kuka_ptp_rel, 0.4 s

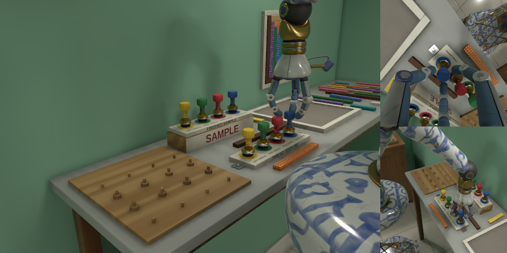R joints 43 30 23 110 -17 44 -127, 454 -180 77, -1 0 -100, -45 89 0, 37, tips 0 -26 146, 23 13 146, -23 14 147. Torso joints 528. Base. Camera -80 468 314, 80 -51 -32, -54 -84 -4

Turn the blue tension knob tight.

PTP_REL {A1 5.07, A2 1.68, A3 6.82, A4 0.44, A5 -6.34, A6 0.42, A7 -32.30}
GRIP(15.6)
SET_thumb({thumb_x 0.0, thumb_y 11.6, thumb_z -0.1})
SET_index({index_x -11.0, index_y -6.2, index_z 0.2})
SET_middle({middle_x 11.7, middle_y -7.3, middle_z 0.0})
